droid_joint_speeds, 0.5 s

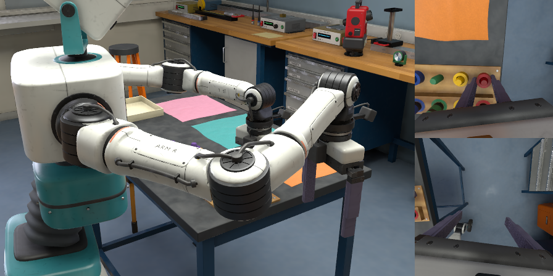R joints 86 58 -73 92 -92 104 -147, 485 -355 115, 0 0 -100, 0 -100 0, 128. L joints 81 4 -85 70 -100 91 87, 497 -25 2, 0 0 -100, 36 -93 0, 41. Torso joints 352. Base. Camera -26 -1048 628, 32 86 -39, 93 -35 -2

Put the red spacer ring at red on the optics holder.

[0.00, 0.00, 0.00, -0.01, 0.00, 0.00, 0.00, 0.00, -0.03, -0.01, -0.02, -0.02, -0.02, -0.04, -0.01, 0.72, 0.000, 0.000, 0.000, 0.000]
